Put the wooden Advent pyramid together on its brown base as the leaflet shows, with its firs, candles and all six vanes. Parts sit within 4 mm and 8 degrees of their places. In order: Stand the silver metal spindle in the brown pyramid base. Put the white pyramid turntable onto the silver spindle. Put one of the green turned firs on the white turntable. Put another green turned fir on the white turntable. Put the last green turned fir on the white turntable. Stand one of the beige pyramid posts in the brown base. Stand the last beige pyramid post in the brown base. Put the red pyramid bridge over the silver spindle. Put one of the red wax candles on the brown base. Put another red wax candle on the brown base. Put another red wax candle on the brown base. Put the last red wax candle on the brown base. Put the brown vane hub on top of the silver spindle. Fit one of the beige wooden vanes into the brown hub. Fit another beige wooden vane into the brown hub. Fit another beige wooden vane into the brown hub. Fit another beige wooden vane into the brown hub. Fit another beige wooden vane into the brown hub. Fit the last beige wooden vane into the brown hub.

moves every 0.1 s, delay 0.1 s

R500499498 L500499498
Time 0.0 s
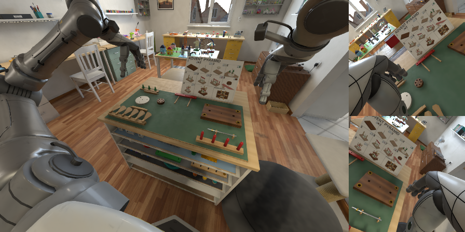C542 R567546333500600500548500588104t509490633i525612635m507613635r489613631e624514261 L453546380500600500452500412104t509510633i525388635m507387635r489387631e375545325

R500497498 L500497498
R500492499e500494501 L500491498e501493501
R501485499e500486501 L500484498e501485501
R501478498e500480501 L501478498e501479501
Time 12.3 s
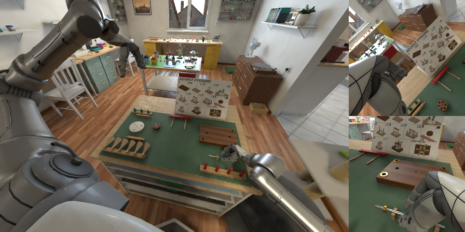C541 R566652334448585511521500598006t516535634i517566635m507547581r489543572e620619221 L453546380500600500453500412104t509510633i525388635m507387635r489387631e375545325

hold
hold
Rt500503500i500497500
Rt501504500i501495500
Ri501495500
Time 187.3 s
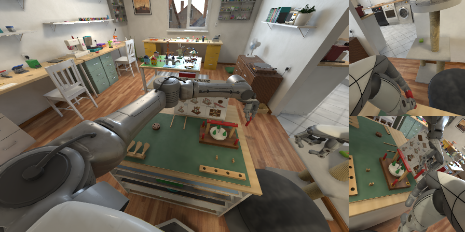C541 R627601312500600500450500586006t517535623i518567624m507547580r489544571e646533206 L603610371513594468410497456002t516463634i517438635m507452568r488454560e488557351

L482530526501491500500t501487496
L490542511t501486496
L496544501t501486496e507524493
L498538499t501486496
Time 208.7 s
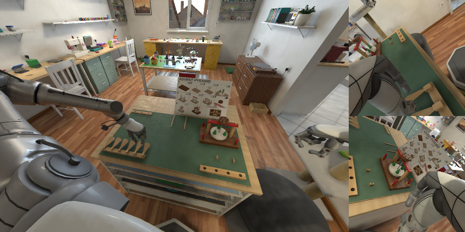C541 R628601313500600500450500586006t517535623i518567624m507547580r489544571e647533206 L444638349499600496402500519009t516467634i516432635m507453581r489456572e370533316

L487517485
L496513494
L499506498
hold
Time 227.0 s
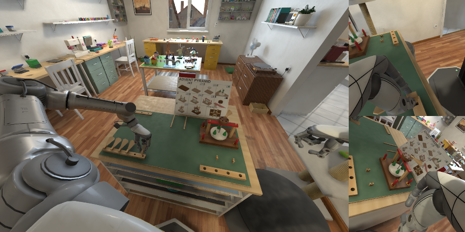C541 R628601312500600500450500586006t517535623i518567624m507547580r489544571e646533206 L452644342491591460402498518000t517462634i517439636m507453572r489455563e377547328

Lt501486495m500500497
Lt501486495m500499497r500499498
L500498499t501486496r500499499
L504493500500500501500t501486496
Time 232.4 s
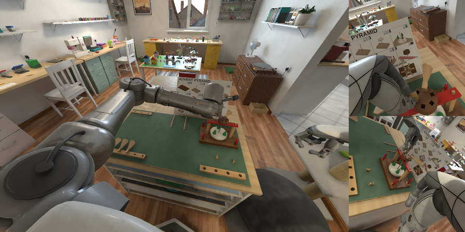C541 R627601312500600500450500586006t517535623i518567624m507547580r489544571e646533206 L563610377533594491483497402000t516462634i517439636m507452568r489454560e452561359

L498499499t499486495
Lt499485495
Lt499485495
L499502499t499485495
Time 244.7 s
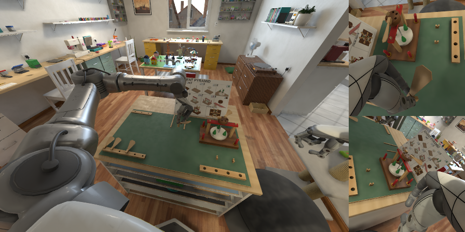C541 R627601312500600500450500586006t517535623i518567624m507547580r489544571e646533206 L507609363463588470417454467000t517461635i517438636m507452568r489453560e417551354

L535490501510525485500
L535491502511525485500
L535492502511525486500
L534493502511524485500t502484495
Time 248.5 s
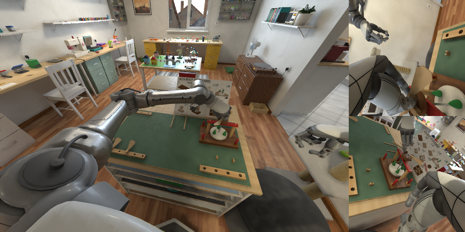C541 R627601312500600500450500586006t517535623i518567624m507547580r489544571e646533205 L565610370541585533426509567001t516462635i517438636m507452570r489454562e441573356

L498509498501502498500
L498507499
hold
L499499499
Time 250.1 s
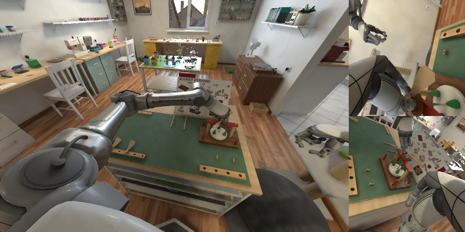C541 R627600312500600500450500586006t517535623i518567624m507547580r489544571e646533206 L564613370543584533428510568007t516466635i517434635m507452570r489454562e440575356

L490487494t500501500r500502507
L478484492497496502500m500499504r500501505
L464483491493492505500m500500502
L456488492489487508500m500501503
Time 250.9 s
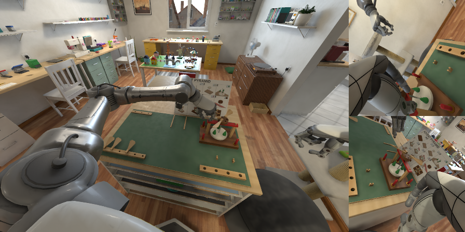C541 R627601312500600500450500586006t517535623i518567624m507547580r489544571e646533206 L539606365519596522410508542010t515468634i516431636m507453579r489457571e422567354

L459503497483477513500
L460503497484476513500
L459504498486475513500
L459505498487475513500
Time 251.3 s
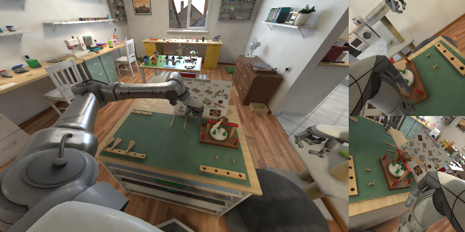C541 R627601312500600500450500586006t517535623i518567624m507547580r489544571e646533206 L520608363496600500400496507009t515468634i516431636m506453580r489457571e412561352

L460506498487476513500
L460507499487475513500
L459507499488474513500
L459507498490474513500
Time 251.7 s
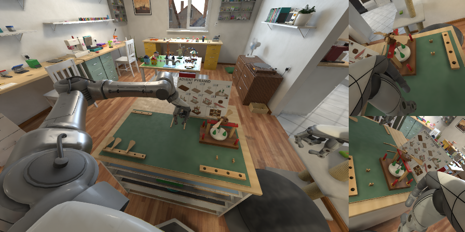C541 R628601312500600500450500586006t517535623i518567624m507547580r489544571e646533206 L503611362482596477407476473009t515468634i516431636m506453580r489457571e403556348

L458508498491474513500
L458508498492474513500
Re500501504 L458508498492474513500e484487489
L459509499493473513500e485488489
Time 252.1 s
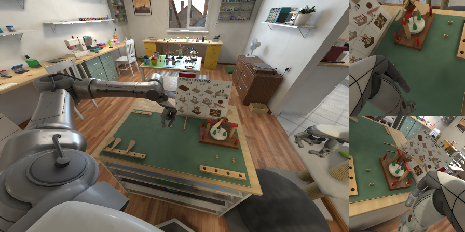C541 R628601312500600500450500586006t517535623i518567624m507547580r489544571e646533206 L485614361478587457430455445009t515468634i516431636m506453580r489457571e394551343

L458509499495473513500i501500500e485491488
L458509498496473513500e486492488
L458509497498473514500e487491488
L458510497499473514500i499500500
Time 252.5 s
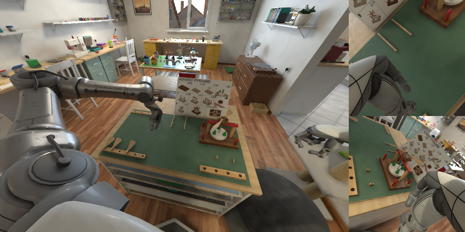C541 R628601312500600500450500586006t517535623i518567624m507547580r489544571e646533206 L465619360484579441472439426009t515468634i517431636m506453580r489457571e385544335

L458510497499473514500
L457510497499474514500
L457510497500474515500
L458510497503474515500
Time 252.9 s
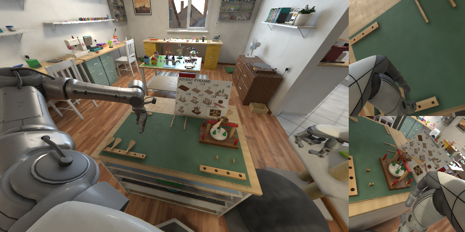C541 R628601313500600500450500586006t517535623i518567624m507547580r489544571e646533206 L449623359492576436511437423010t515468634i517431636m506453580r489457571e380541330

L458510496504474515500
L458511495505474516500
L458511496505475516500
L459511496506475516500
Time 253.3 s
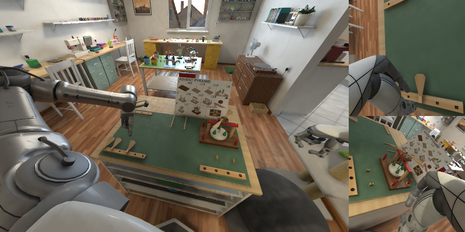C541 R628601313500600500450500586006t517535623i518567624m507547580r489544571e647533206 L431627358500579439553448433010t515468634i516431636m506453580r489457571e376539325

L459512495507475517500
L459512495509477518500
L459513495511478518500
L459514495511479517500
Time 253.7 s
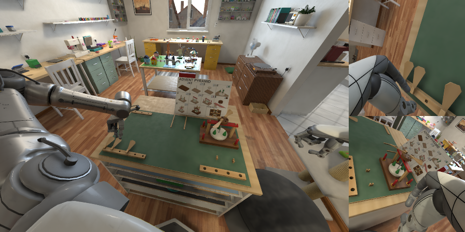C541 R628601313500600500450500586006t517535623i518567624m507547580r489544571e647533206 L414633357500586449584472454010t516468634i516431636m506453580r489457571e373538322

L459516495510481516500
L458519495508484514500
L461521495506488510500
L474519496504493506500
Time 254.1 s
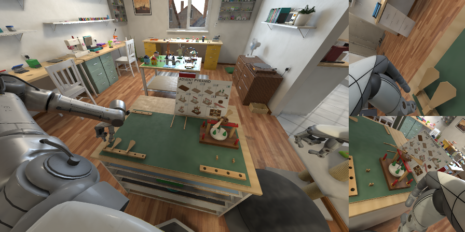C541 R628601313500600500450500586006t517535623i518567624m507547580r489544571e647533206 L395641356494592460597496476010t516468634i516431636m506453580r489457571e371540320

L489516497502497503500
L498509499
hold
hold
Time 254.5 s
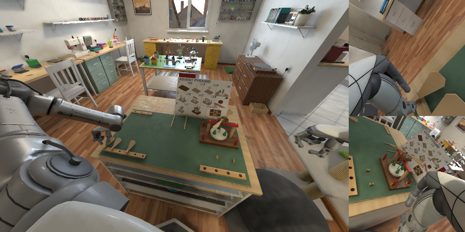C541 R628601313500600500450500586006t517535623i518567624m507547580r489544571e647533206 L390646356492592462598501481010t516468634i516431636m506453580r489457571e371543320

Li501500500
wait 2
L501499499i499500500
L502499499
hold
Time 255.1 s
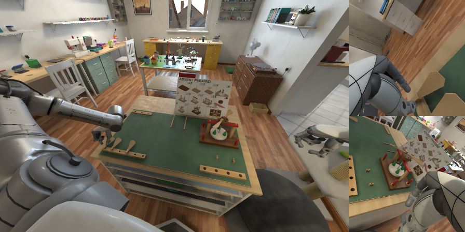C541 R628601313500600500450500586006t517535623i518567624m507547580r489544571e647533206 L391646355492592462598501481010t516468634i517431636m506453580r489457571e371543320

hold
hold
L499505498
L499510497
L499512498
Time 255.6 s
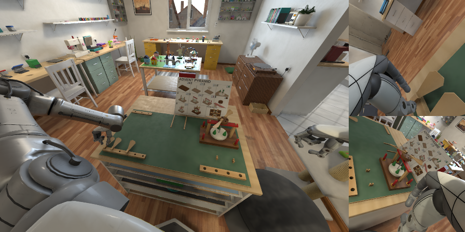C541 R628601313500600500450500586006t517535623i518567624m507547580r489544571e647533206 L391647355492592462598501481010t516468634i517431636m506453580r489457571e371544321

L500511499e504506506
L500507499
hold
Lt500496500i500504500
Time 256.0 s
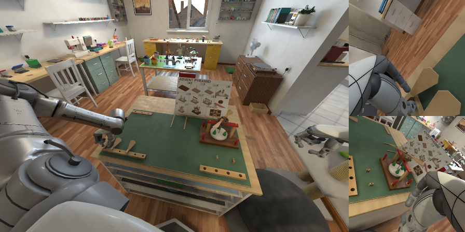C541 R628601313500600500450500586006t517535623i518567624m507547580r489544571e647533206 L391652355492592462598501481010t516468634i517431636m506453580r489457571e372546322

Lt501495500i501506500
Li501506500
Lt501494500i500506500
Lt501493499i500502499
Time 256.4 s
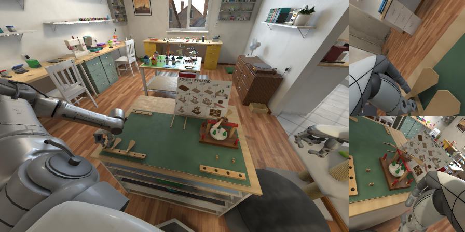C541 R628601313500600500450500586006t517535623i518567624m507547580r489544571e646533206 L391651355492592462598500481007t516467635i517435636m506453580r489457571e372546322

Lt501492499
Lt501491499i500501499
hold
Lt501492499
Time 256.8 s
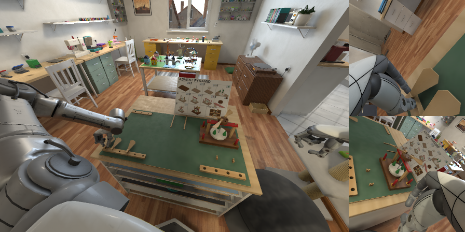C541 R628601313500600500450500586006t517535623i518567624m507547580r489544571e646533206 L391651355492592462598500481003t516463635i517436636m506453580r489457571e372546322

Lt501492499
Lt501494498i501504499
Lt501489496i501509497m500500498r500500498
Lt502484494i502514495m501500496r500500497
Lt502482494i502515495r500500497
L499498499t502483494m500500497r500500497
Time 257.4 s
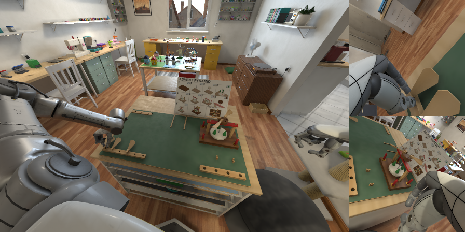C541 R628601313500600500450500586006t517535623i518567624m507547580r489544571e646533206 L391651355492592462598500481000t517461635i517437635m507453577r489456569e372546322

L499491499t502483494m500500497r500500497
L500484500t501487496i502512496m500500497r500500497
L500481499t501492497i502509497m500500497r500499497
L500485499t500493498i501507498m500500497r500499497
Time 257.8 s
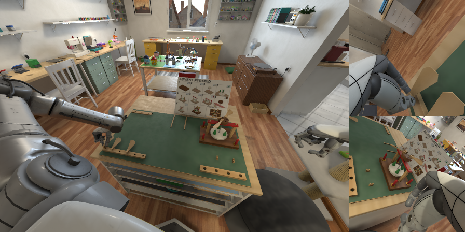C541 R628601313500600500450500586006t517535623i518567624m507547580r489544571e647533206 L391647355492592463598501481000t517459634i517436636m507453574r489456565e372543321

L500492499t500493498m500500497
Lt501492498m500499497r500499498
Lt501492498
hold
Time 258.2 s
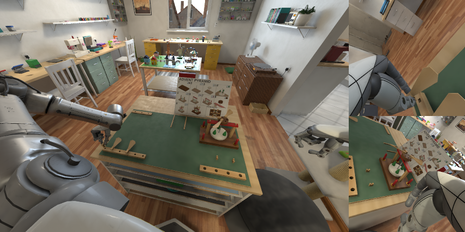C541 R628601313500600500450500586006t517535623i518567624m507547580r489544571e647533206 L391644355492592463598501481000t517460635i517436636m507452570r489455562e371541320

L502497502
L504493507
L511489516500502499500
L521485527500504498500
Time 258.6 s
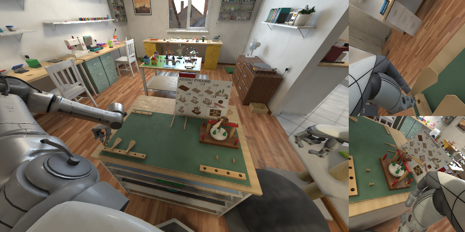C541 R628601313500600500450500586006t517535623i518567624m507547580r489544571e647533206 L392643358492592462598500480000t517460635i517436636m507452570r489455562e372541321

L531483533500507497500
L538482533500510496500
L543481529500512495500t500493498
L546481525500512495500t500493498
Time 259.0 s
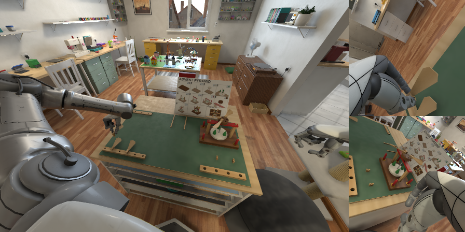C541 R628601313500600500450500586006t517535623i518567624m507547580r489544571e647533206 L406636371492593463595495469000t517460635i517436636m507452570r489455562e376544326

L548482522500513495500t500493498
L550483521500514494500t500492497i501509497
L551483518500514495500t500492497e523507521
L551483516500513495500t500492498e526505522
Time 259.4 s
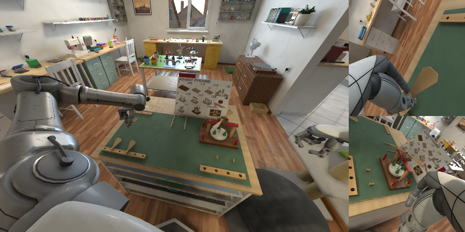C541 R628601312500600500450500586006t517535623i518567624m507547580r489544571e646533206 L427628381492593464586488451000t517460635i517437636m507452570r489455562e384549334

L552483515500513496500t500492498i501507498
L552484513500514496500t500492498
L552485511501514496500t500491498i501508498
L554484511501514496500t500492498i501508498e533496521
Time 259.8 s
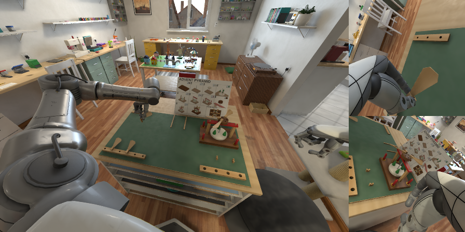C541 R628601312500600500450500586006t517535623i518567624m507547580r489544571e646533206 L449622387490593465574483435000t517460635i517437636m507452570r489455562e395551343

L554485509501513497500t500492498i501509497e537494521
L554485508501514497500t501490497i502510496e536497519
Re500500503 L554486506501514497500t500492497i501509497m500500499r500499499e538493517
L554486505502514497500t500492497i501508497e539492515
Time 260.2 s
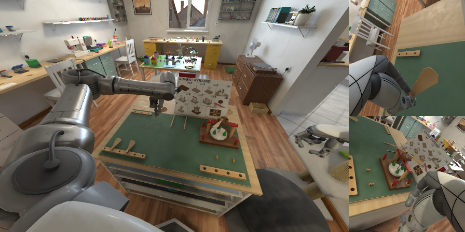C541 R627601312500600500450500586006t517535623i518567624m507547580r489544571e646533206 L472615392487594468558481421000t517460635i517437635m507452570r489455562e410550351

L555486504502514498500t501490497i502509497e542497514
L554488503502513498500t501489497i502511497e543500512
L555488502502513498500t501487496i502512496m500500499
L554488501502514499500t501486496i502514495r500500499
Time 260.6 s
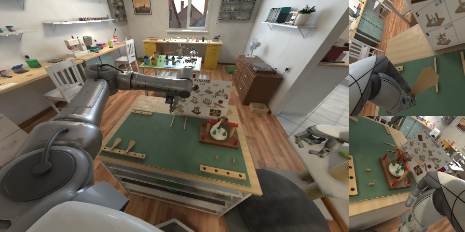C541 R627601312500600500450500586006t517535623i518567624m507547580r489544571e646533206 L496610394484595473541481410000t517460635i518437636m507452569r489454561e427547357

L555488499503514499500t501485495i502515494
L555490498503514499500t501485495
L555490496503514499500t501485495e547498502
Re501504503 L555491495503513500500t501485495e547497499
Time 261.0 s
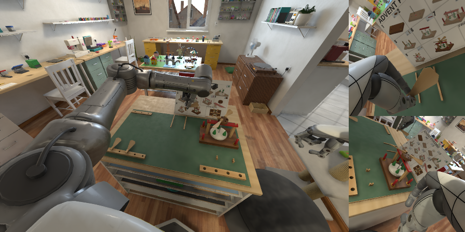C542 R627601312500600500450500586006t517535623i518567624m507547580r489544571e646533206 L520606394479596480521484403000t517460635i517437635m507452568r489454560e445547359

L554492493504513500500t501485495e546499497
L554494491504514500500t501485495e546501494
Re500501504 L554492489504515500500t501485495e545498492
L553495485504515500500t501485495e544499490
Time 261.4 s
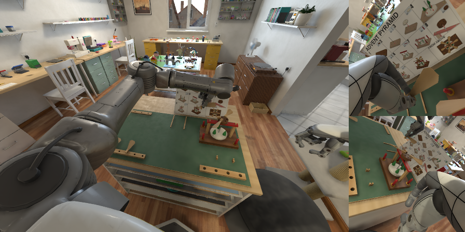C541 R627600312500600500450500586006t517535623i518567624m507547580r489544571e646532205 L544601391474596489501489401000t517460635i517437635m507452568r489454560e465544358

L553496482505515499500t501485495
L551502478504514500500t501485495
L547503474504511500500t501485495
L541507469503508499500t501485495
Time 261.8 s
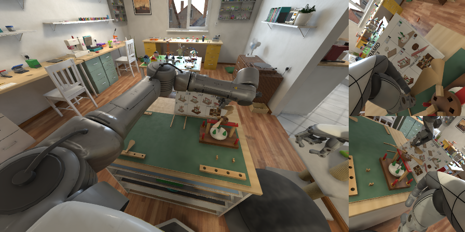C541 R627600312500600500450500586006t517535623i518567624m507547580r489544571e646533205 L567601383472596499480494402000t517460635i517437635m507452568r489454560e483545353

L529510473502506499500t501485495e526508489
L513512484t501487496i502513496e515506494
L502510494t501488496i502511496
L499506499t500493498i501507498
